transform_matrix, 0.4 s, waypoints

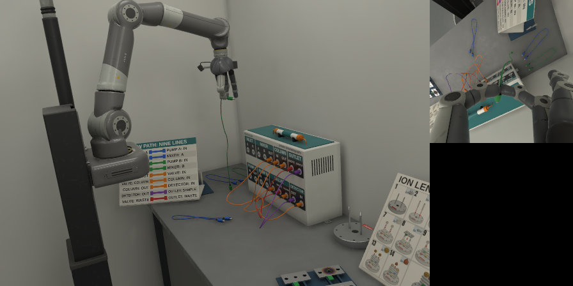R 566 119 453, 0 0 -100, 57 82 0, 0, tips 0 -15 157, 30 102 173, 0 7 160, -30 102 172. Base. Camera -117 -1414 689, 36 90 -25, 91 -39 -11
matrix: -0.820 0.573 -0.005 0.566 0.573 0.820 -0.002 0.119 0.003 -0.005 -1.000 0.453; gripper: 0.000; thumb: 0.000 -0.015 0.157; index: 0.030 0.102 0.173; middle: 0.000 0.007 0.160; ring: -0.030 0.102 0.172
base: 0.000 0.000 0.000

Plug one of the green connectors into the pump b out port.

matrix: -0.869 0.494 -0.022 0.501 0.494 0.868 -0.049 0.128 -0.005 -0.053 -0.999 0.438; thumb: 0.000 -0.012 0.156; middle: 0.000 0.002 0.157; ring: -0.030 0.103 0.172
